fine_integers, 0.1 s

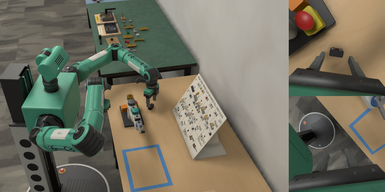R 307 -96 244, 0 0 -100, 96 -30 0, 46. L 552 305 48, 0 0 -100, 47 88 0, 68. Base. Camera 607 -1343 1325, -5 80 -60, 100 5 -1
30694,-9620,24409,-25260,-18617,-53,4552,55196,30548,4820,7597,30467,55,6801,0,0,0

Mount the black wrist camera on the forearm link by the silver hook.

30693,-9619,24407,-25257,-18616,-57,4552,55145,30527,4406,7596,30469,55,6801,8,13,0
